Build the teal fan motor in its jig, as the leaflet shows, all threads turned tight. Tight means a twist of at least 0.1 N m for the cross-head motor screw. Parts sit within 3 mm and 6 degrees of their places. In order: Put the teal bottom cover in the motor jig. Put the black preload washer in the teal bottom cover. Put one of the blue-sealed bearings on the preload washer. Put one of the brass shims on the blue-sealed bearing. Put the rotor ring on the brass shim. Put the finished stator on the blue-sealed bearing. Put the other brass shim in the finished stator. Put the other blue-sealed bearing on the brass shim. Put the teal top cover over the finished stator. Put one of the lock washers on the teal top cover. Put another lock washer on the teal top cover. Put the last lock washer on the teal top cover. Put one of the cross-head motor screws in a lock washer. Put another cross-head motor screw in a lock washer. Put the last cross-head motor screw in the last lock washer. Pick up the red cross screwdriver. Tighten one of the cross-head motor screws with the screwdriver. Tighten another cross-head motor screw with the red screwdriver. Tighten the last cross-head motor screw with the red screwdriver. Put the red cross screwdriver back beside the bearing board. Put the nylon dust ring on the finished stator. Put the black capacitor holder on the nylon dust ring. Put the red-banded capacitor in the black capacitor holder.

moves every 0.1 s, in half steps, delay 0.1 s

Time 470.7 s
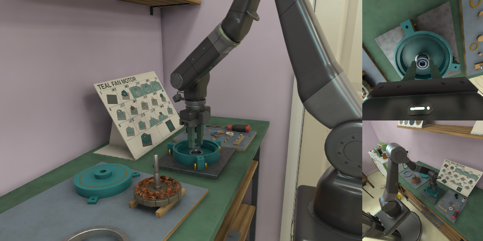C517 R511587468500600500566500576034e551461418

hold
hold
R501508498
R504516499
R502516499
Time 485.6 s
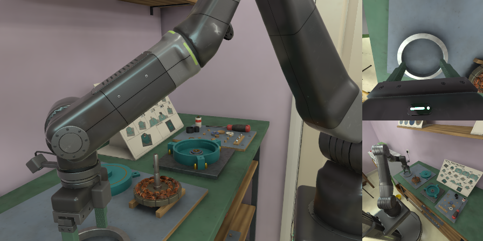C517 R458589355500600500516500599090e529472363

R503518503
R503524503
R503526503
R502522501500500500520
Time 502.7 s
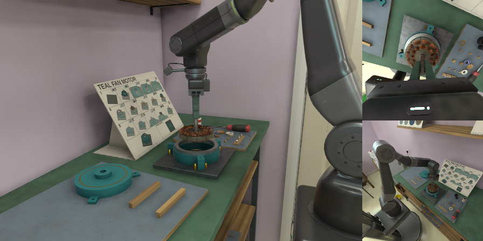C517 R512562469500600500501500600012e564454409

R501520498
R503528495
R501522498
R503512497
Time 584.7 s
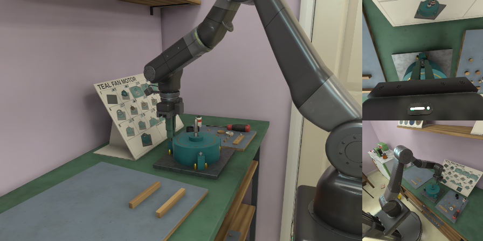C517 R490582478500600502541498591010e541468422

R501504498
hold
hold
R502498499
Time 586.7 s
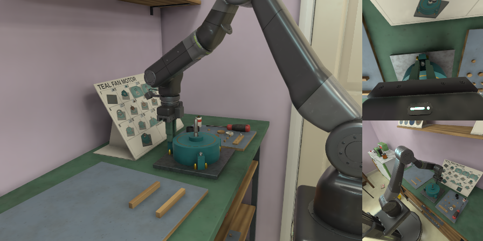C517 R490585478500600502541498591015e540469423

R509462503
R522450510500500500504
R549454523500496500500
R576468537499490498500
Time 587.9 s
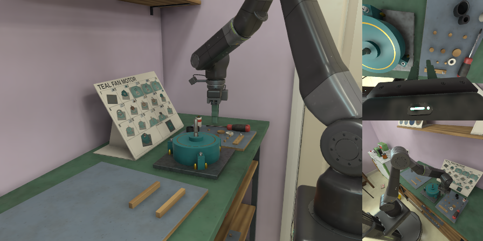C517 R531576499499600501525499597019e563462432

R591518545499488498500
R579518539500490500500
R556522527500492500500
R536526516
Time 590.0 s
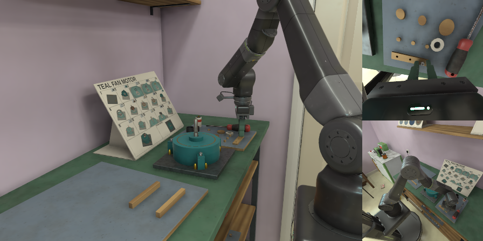C517 R559595514500600500513500599019e569471449

hold
hold
hold
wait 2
R499490498
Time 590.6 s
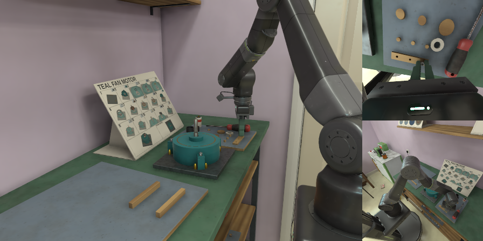C517 R559595514500600500513500599010e569471449

R499480496
R493462490
R485450479500496500500
R466446458500476500500
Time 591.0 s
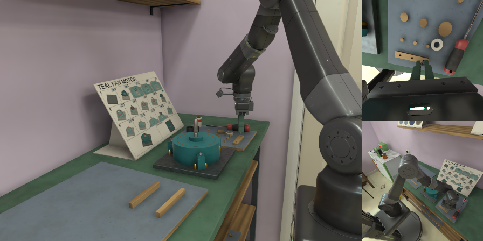C517 R559591514500600500513500599010e569469446

R448450439500454500500
R432454422500442500500
R427458418500442500500
R429462417500444500500
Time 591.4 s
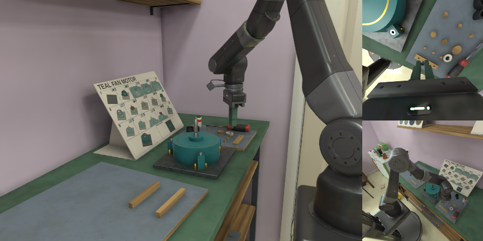C517 R548580502500600500484500599010e568461434

R434468422500446500500
R447482437498456501500
R461496454498466501500
R477514472498482501500
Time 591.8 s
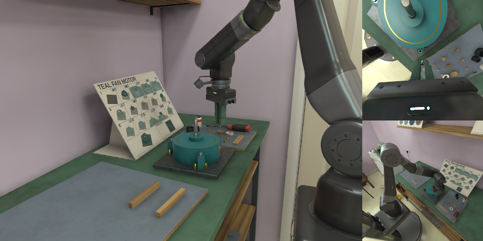C517 R534574486501600501448500585010e566457421

R487526485500494500500
R494524494
R499514496
hold
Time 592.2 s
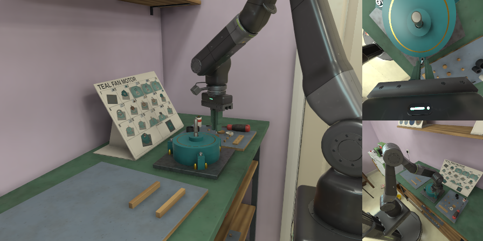C517 R530578482501600500441500580010e563458421

R502502499
hold
hold
hold
R502508499499500502500
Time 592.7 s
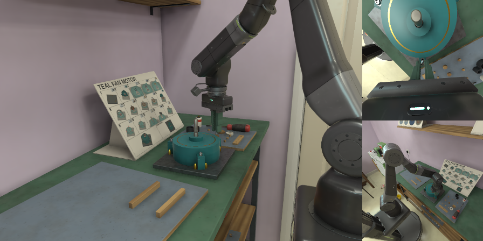C517 R531579482501600500441500581010e563458422

R504518499497500503500
R502518499
R501510498498500501500
R501506498
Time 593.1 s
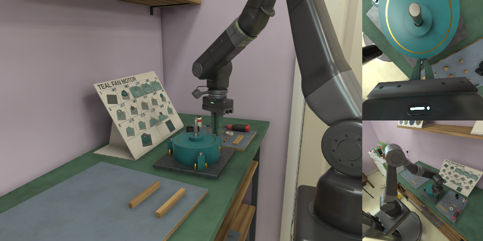C517 R531582482499600499441501581010e562459424

R501506498
hold
hold
hold
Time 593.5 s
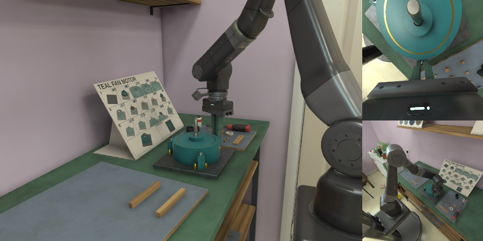C517 R531583482499600498441501581010e561459424

R501502498
R501506498
R501508498
R501506498
R501504498
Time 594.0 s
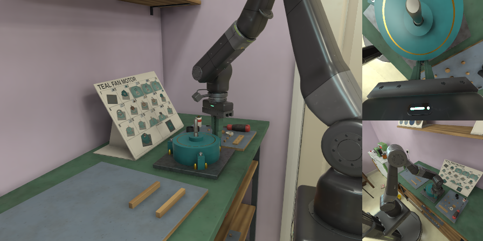C517 R531585482499600498441501581010e561460425

R501502498
hold
hold
R501502498500500500510
R501502498500500500505
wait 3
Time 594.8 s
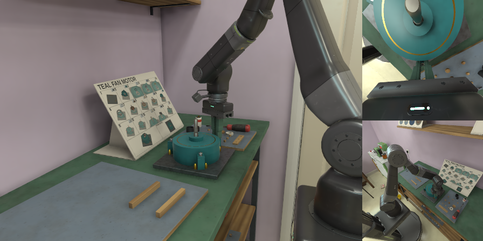C517 R531585482499600498441501581010e561460425

hold
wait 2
R502492501
R506484505500502500537
R512474513498506501500
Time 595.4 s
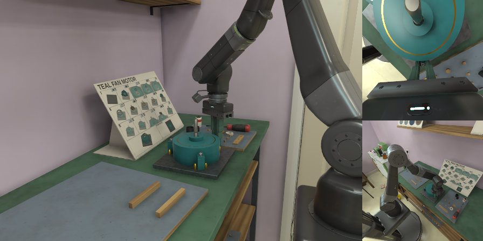C517 R531585482499600498441501581015e561460425

R522468523495518504500
R525472528486550509500
R525478528476582511500
R523484528470594511500
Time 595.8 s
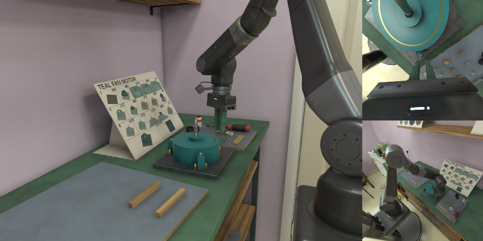C517 R534580486497600495450502587015e565459427

R521488529468594512500
R521492529467592510500
R521494529466592511500
R520494530464590511500
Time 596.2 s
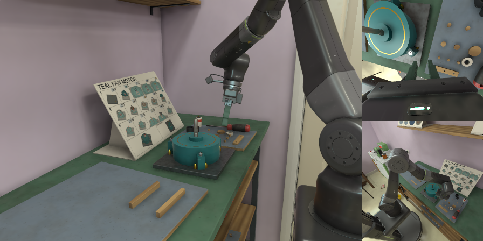C517 R539577493480596481515522596027e570462435

R520494530462588512500
R518496530460588512500
R518496532458588513500
R521496533454586514500
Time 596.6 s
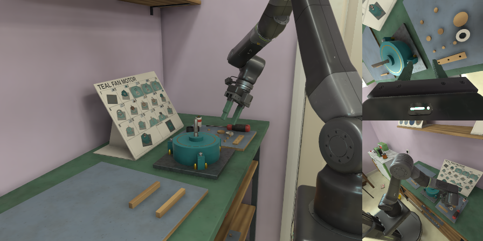C517 R543576500454586477571551549052e578465443

R521496535453584517500
R520498538452582521500
R520500538451580523500
R522500537447578525500
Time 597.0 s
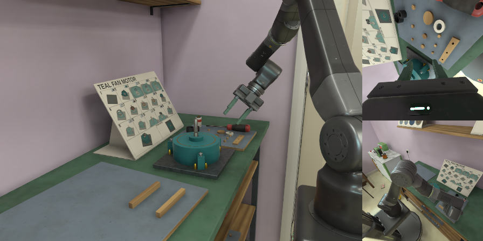C517 R547576509432572485573565480052e586468450

R522500539446576527500
R525500540447574531500
R526502542448574535500
R528504544446572542500
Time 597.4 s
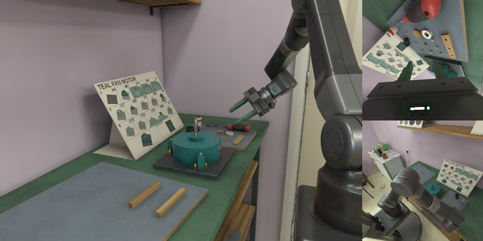C517 R552576518416554504531555423052e595472455

R529506546447568546500
R531510547448564547500
R531514545454558548500
R529522539470538532500
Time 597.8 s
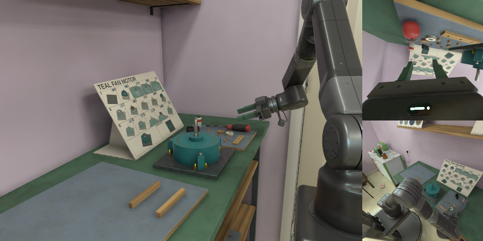C517 R558578528411532532473519406052e604477461

R523528528488516514500
R514522517
R506512505
R500504500
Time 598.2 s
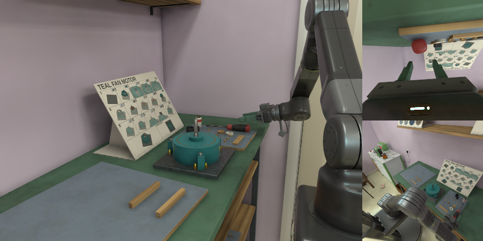C517 R564583535413524544455500411052e608484467

hold
R499500498500502500500
hold
hold
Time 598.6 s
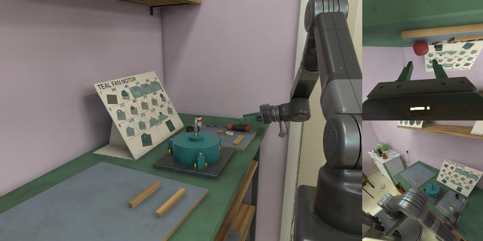C517 R564584535414524544455500411052e608484467

R496500499
R490506503
R483516505
R480524508
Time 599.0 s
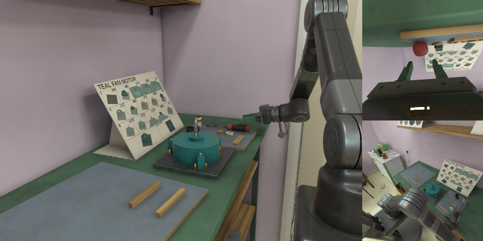C517 R563584535414524544454500411052e608485468

R481530508
R487532506
R492530502
R496524499
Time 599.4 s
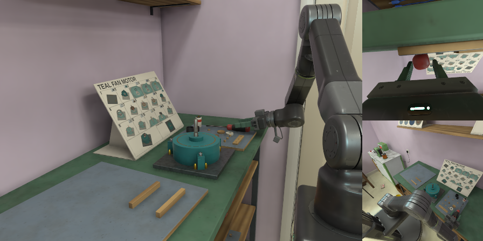C517 R559590537414524544454500411052e606490472

R499514496
R499506498
hold
R499500498
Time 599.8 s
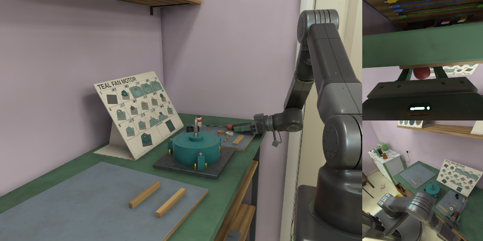C517 R559594537414524544454500411052e606493474

R499498498502500499460
R499498498502500499460
R499498498500500500460
hold
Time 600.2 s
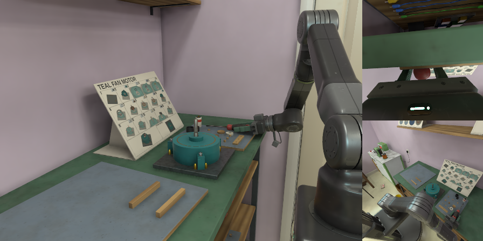C517 R559594538414524545454501411052e606493474

R499500498500500500460
R499500498500500500490
R499500498500500500490
R499500498500500500490
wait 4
R499492496
R498482494503498497500
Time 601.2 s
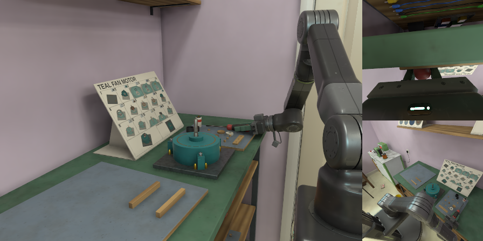C517 R559594538414524545454500411033e606493474

R495462491514488491500
R491446484528474483500
R486434475546458473500
R481430466561448467500
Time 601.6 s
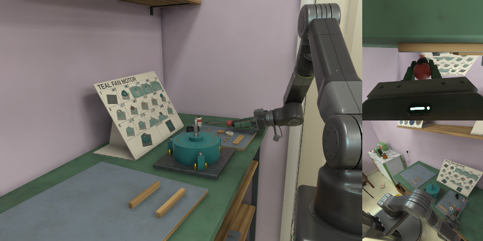C517 R558589536412525541460509409033e605488470

R478432461569442466500
R477436459570438470500
R476440457571436474500
R476442455571434478500
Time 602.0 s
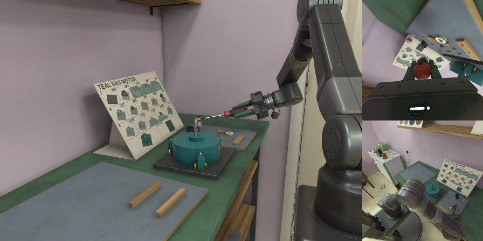C517 R553573528407535515510560421033e600478462

R475444453569432481500
R475448453571432485500
R478452455570430489500
R478454455566428490500
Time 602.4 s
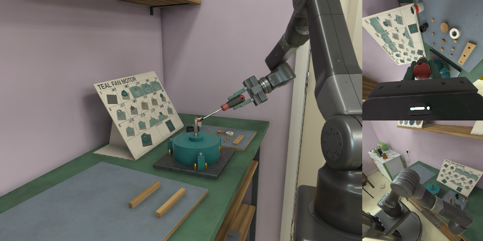C517 R548562518412547491548585476033e594471454

R478454455565426493500
R477456453563426495500
R480460454560424498500
R480462454559420501500
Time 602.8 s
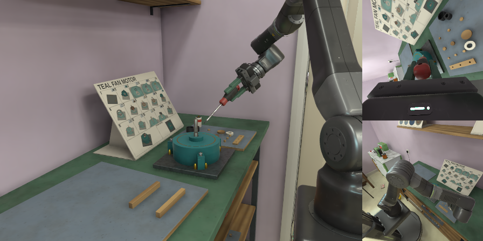C517 R544553510424559474549579537033e587465446

R480462456557418503500
R480464456556418504500
R481466458551418503500
R481468458547416504500
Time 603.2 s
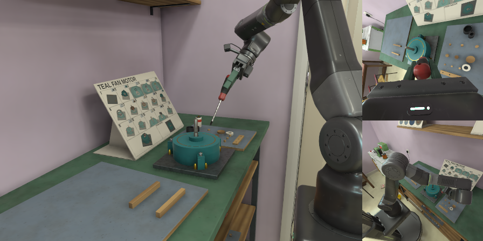C517 R540545500445575462503546589033e581460437

R481472460545412505500
R482474462543410504500
R483478464540410502500
R483482464539410503500
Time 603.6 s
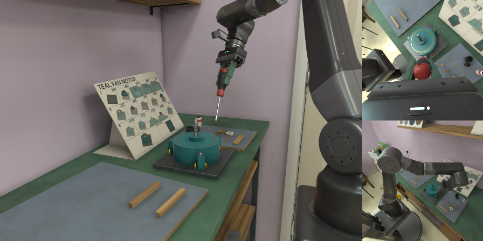C517 R536539491469587462444515581033e576457428

R485488465534408502500
R486494469531406499500
R488508474528408496500
R490518480524418497500
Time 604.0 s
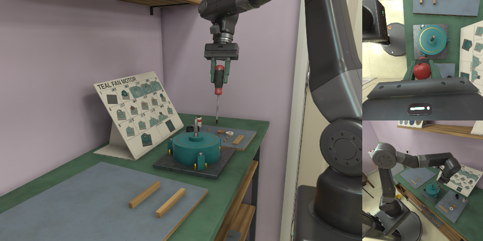C517 R532536485491596472404499528033e573454419

R494526487514448498500
R498530492
R501526496500496500500
R501514498
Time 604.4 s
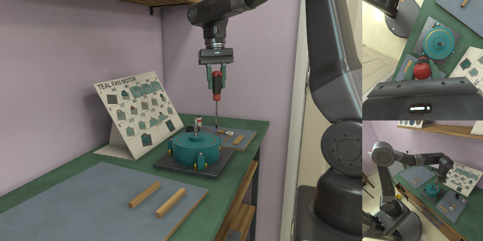C517 R530542482503598482401500488033e571453415

R501504498
hold
hold
R501512498
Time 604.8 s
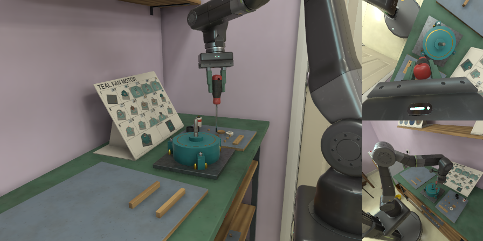C517 R530544482503598482401500487033e571454416

R501524498
R501522498
R501514498502504499500
R501508498502520499500
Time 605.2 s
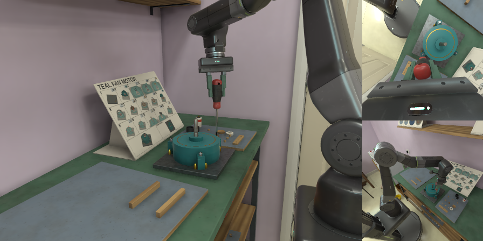C517 R531548482503598482401501487033e570454417

R501506498501540502500
R499506498501566502500
R499506498500590500500
R499506498500602500500
